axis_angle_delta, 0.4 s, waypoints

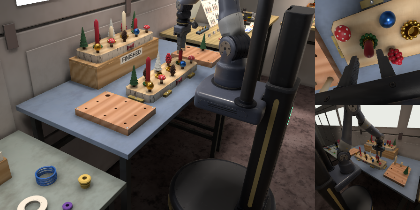R 400 -177 138, 0 0 -100, 2 100 0, 35. Base. Camera -281 1282 680, 42 -76 -49, -86 -50 4

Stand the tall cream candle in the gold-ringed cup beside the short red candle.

position: 3.3 -6.0 3.0; rotation: 0.69 0.72 0.07 0.1
base: 0.0 0.0 0.0
